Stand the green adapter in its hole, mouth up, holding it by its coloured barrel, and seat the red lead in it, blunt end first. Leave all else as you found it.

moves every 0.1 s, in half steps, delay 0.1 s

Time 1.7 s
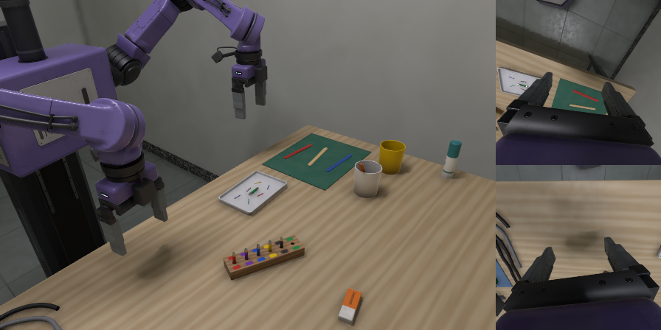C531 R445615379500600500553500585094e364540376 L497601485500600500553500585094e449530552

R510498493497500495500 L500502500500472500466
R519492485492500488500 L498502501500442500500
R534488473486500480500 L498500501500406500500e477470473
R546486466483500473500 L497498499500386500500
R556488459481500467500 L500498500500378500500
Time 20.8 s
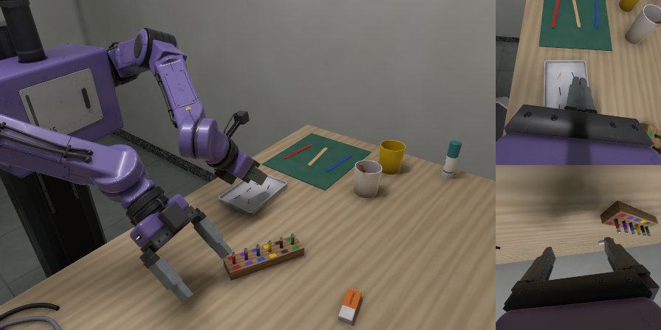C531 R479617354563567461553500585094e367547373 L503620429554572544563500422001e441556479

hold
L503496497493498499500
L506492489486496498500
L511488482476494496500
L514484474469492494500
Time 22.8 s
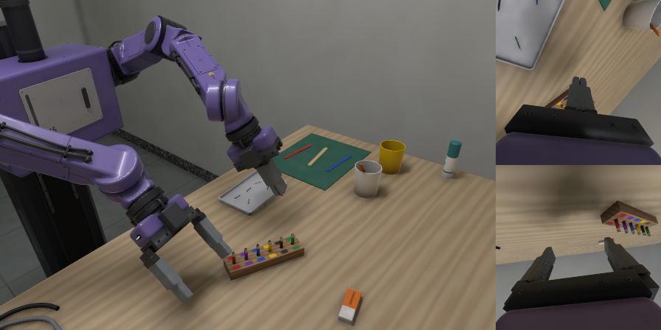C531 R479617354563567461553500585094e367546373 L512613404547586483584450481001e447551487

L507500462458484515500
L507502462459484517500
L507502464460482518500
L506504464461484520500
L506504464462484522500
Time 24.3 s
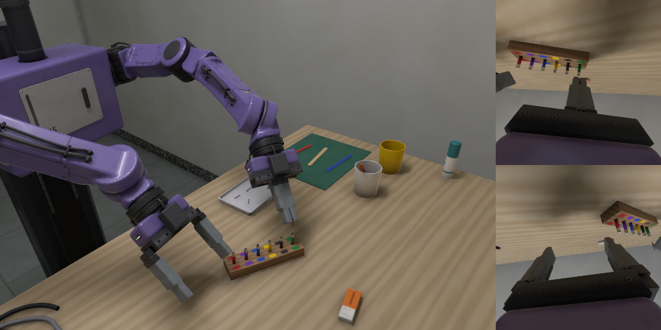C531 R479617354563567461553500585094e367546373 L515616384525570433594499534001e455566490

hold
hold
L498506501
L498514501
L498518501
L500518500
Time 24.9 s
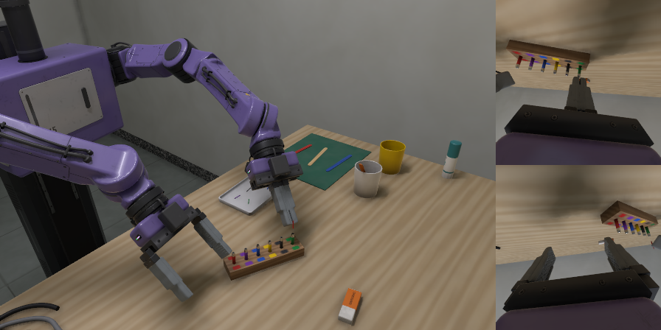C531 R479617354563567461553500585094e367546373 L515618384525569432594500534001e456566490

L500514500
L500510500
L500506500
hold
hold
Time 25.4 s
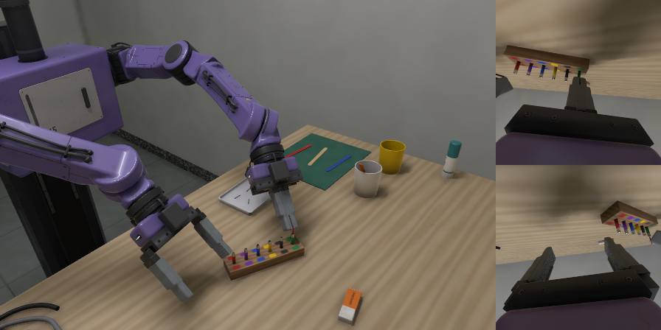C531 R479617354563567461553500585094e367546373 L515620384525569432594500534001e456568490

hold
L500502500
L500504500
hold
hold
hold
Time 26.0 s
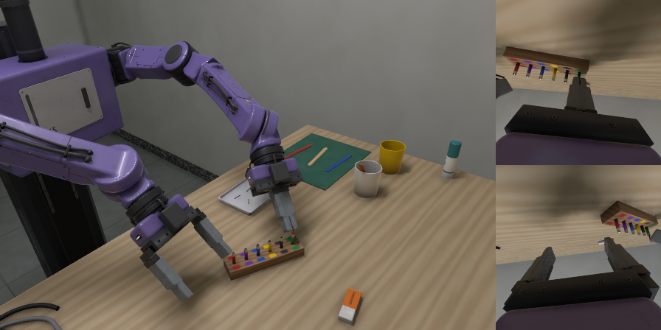C531 R479617354563567461553500585094e367546373 L515621384525569432594500534001e456568490

L498504501
L498506501
L500508500
L500508500
hold
hold
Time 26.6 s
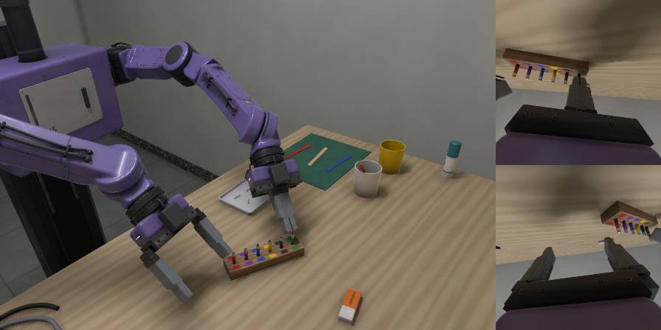C531 R479617354563567461553500585094e367546373 L515622384525569432594500534001e456569490

L500504500
hold
hold
hold
L500500500500500500510
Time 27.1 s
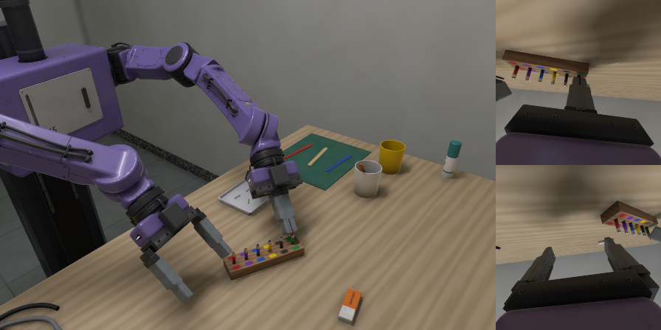C531 R479617354563567461553500585094e367546373 L515623384525569432594500534001e456569490

L500500500500500500507
hold
hold
L500496500
L500494500
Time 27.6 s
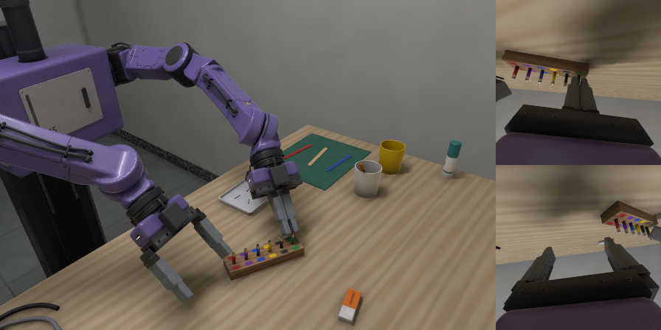C531 R479617354563567461553500585094e367546373 L515623384525569432594500534005e456569490

L500492500
hold
hold
hold
L502500499500500500497
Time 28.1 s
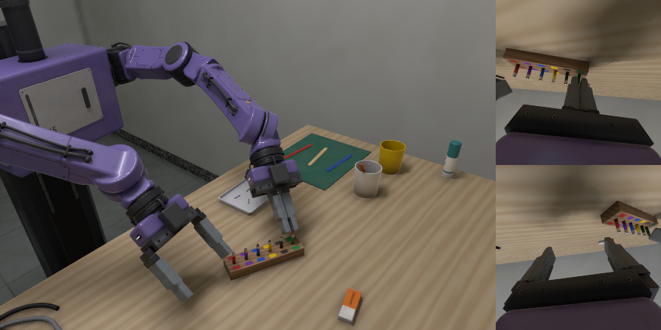C531 R479617354563567461553500585094e367546373 L515622384525569432594500534005e456568490

hold
L500500500500500500505
hold
L500500500500500500497
hold
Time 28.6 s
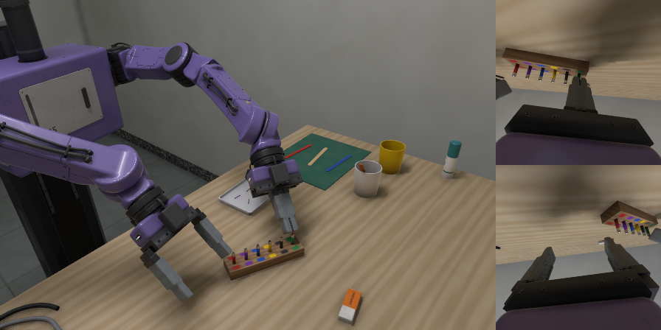C531 R479617354563567461553500585094e367546373 L515622384525569432594500534002e456569490

hold
L498504501
L498508501
L500508500
L500506500
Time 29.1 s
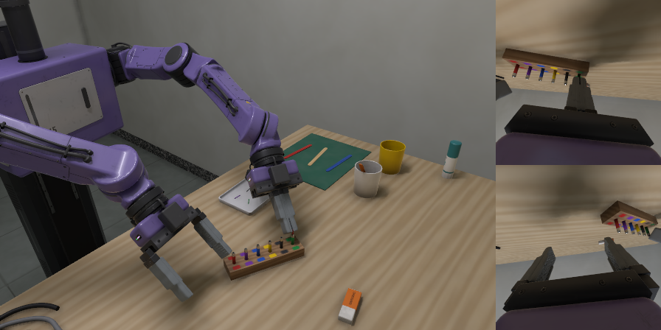C531 R479617354563567461553500585094e367546373 L515622384525569432594500534001e456569490

hold
L500504500
L500500500
L500496500
L500494500
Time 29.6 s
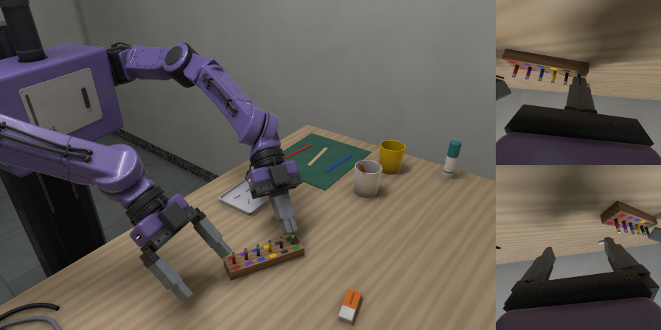C531 R479617354563567461553500585094e367546373 L515622384525569432594500534001e456569490

hold
hold
hold
hold
L500504500
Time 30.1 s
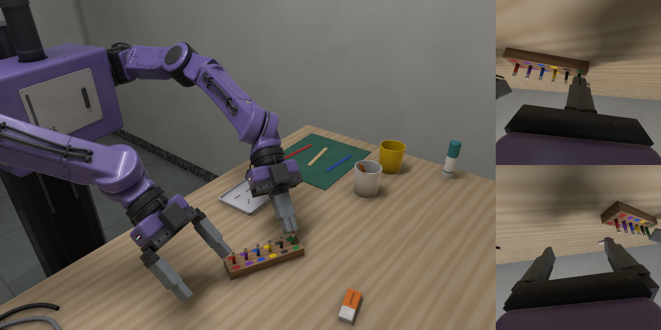C531 R479617354563567461553500585094e367546373 L515622384525569432594500534001e456569490

L500506500
hold
L500502500500500500516
hold
hold
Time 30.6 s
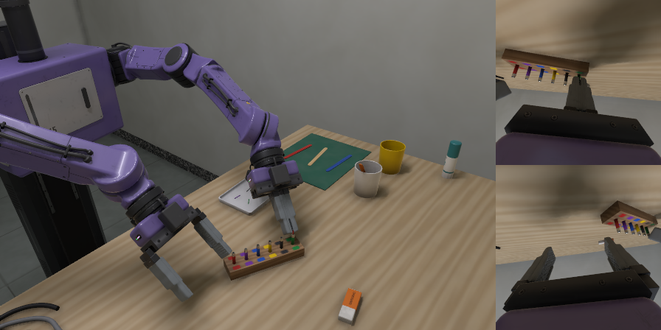C531 R479617354563567461553500585094e367546373 L515622383525569432594500534015e455569489

hold
hold
L497496503
L497490508
L496480515
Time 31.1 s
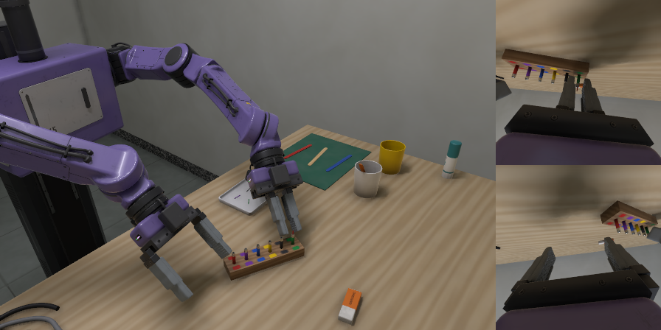C531 R479617354563567461553500585094e367546373 L515622384525569432594500534017e456569490

L494472520500500500540
L490464527500500500540e515456537
L487458530500500500540
L486456533500500500538
L487456534
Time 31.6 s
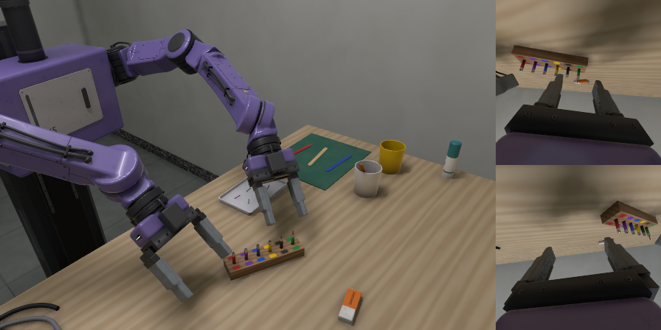C531 R479617354563567461553500585094e367547373 L513617388525569432594500535065e458561496

L488462532
L490470527
L494482516501502502500
hold
hold
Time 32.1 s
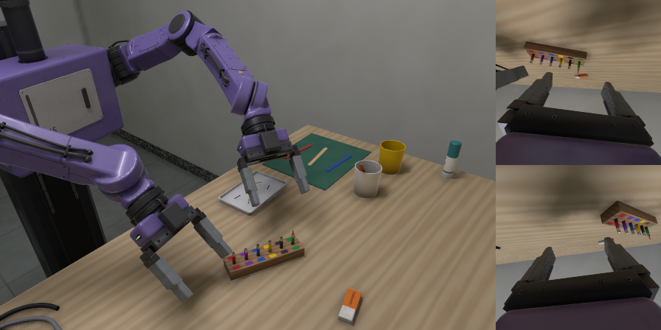C531 R479617354563567461553500585094e367547373 L511609394525569432594500534094e459552503

hold
hold
hold
hold
hold
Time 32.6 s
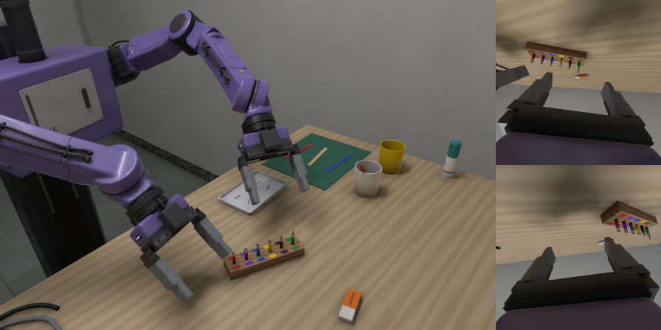C531 R479617354563567461553500585094e367547373 L511609394524569432594500534094e459552503

hold
hold
hold
hold
hold
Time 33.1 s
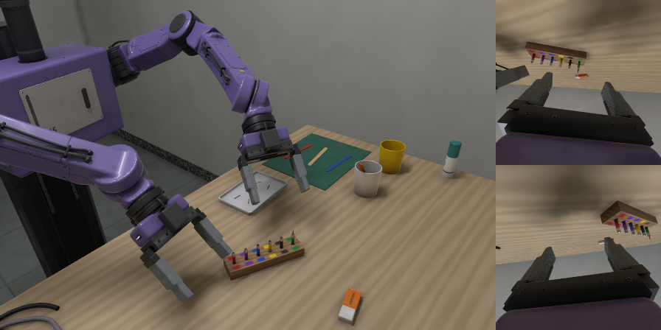C531 R479617354563567461553500585094e367547373 L511609394524569432594500534094e459552503

done
